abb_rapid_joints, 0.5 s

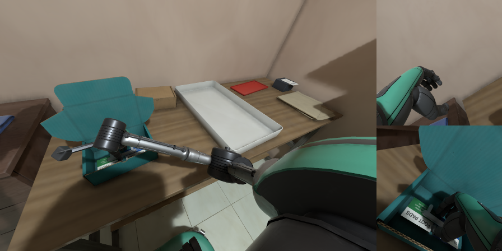R joints 47 15 -53 109 12 -97 54, 496 9 857, -1 0 -100, 100 2 -1, 28, tips 15 25 125, 21 68 125, 4 68 125, -12 68 121, -28 71 109. L joints 61 26 -17 111 22 -81 21, 630 182 1168, 58 -5 -81, -81 9 -58, 45, tips 15 -17 124, 21 -77 125, 4 -77 125, -13 -78 121, -28 -79 109. Torso joints 224. Base. Head -31 35. Camera 140 -46 1279, 60 -42 -68, -52 -85 8
T_ROB_R: MoveAbsJ [47.2,15.4,-52.8,108.7,11.5,-96.8,54.5], vmax, fine, tool0;
T_ROB_R: g_MoveTo 27.9;
T_ROB_R: Set_thumb [14.9,25.4,124.5];
T_ROB_R: Set_index [20.5,68.4,125.3];
T_ROB_R: Set_middle [3.6,68.3,124.8];
T_ROB_R: Set_ring [-12.0,67.9,121.1];
T_ROB_R: Set_little [-28.4,70.6,109.3];
T_ROB_L: MoveAbsJ [61.2,25.9,-17.4,110.9,22.2,-81.0,21.0], vmax, fine, tool0;
T_ROB_L: g_MoveTo 45.2;
T_ROB_L: Set_thumb [15.0,-16.8,123.9];
T_ROB_L: Set_index [21.0,-76.9,125.0];
T_ROB_L: Set_middle [3.7,-77.2,125.2];
T_ROB_L: Set_ring [-12.9,-77.5,121.2];
T_ROB_L: Set_little [-27.7,-79.0,109.1];
Set_torso [223.6];
Set_base [0.0,0.0,0.0];
Set_head [-31.4,35.5];

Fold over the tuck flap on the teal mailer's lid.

T_ROB_R: MoveAbsJ [48.9,16.1,-50.1,114.0,13.8,-99.3,55.3], vmax, fine, tool0;
T_ROB_R: g_MoveTo 33.8;
T_ROB_R: Set_thumb [14.9,22.5,124.5];
T_ROB_R: Set_index [20.5,71.4,125.3];
T_ROB_R: Set_middle [3.6,71.1,125.7];
T_ROB_R: Set_ring [-12.0,71.7,121.1];
T_ROB_R: Set_little [-27.6,74.2,109.2];
T_ROB_L: Set_ring [-12.9,-76.8,121.2];
T_ROB_L: Set_little [-28.0,-78.4,109.5];
Set_base [0.1,-0.1,0.0];
